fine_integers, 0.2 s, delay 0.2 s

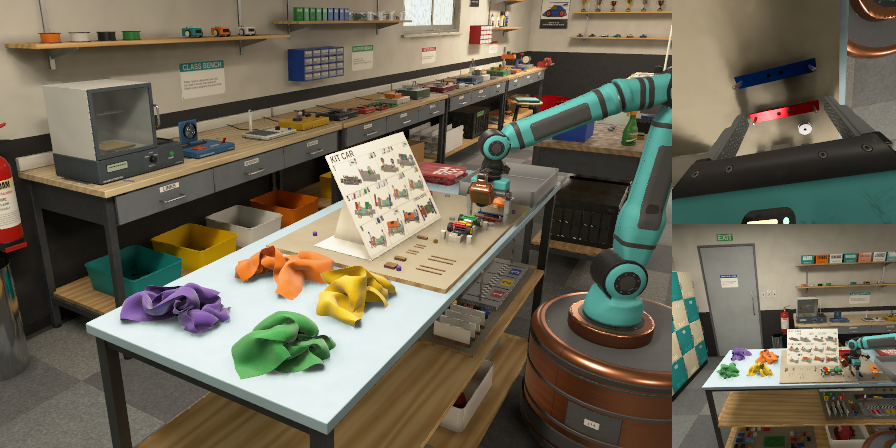R 487 -78 32, 0 0 -100, -78 63 0, 104. Base. Camera 1181 1577 618, -12 -93 -33, -99 13 0
48739,-7822,3249,13510,-28298,39,10423,0,0,0

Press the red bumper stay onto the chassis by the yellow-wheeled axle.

48689,-7804,3258,13534,-28332,-15,8131,4,2,0
